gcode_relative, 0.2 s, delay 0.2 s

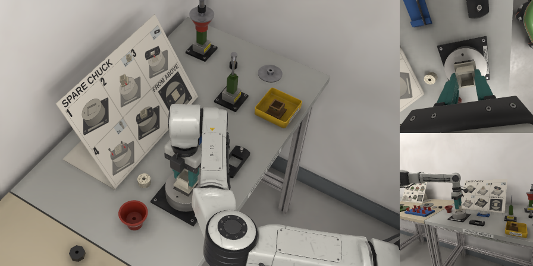R 818 -342 95, 0 0 -100, -88 48 0, 35. Base. Camera 725 520 1320, 4 -64 -77, -100 -7 0

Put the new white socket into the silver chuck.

G91 G1 X0.1 Y0.0 Z-1.3 A0.0 B0.0 C0.0 S25.6
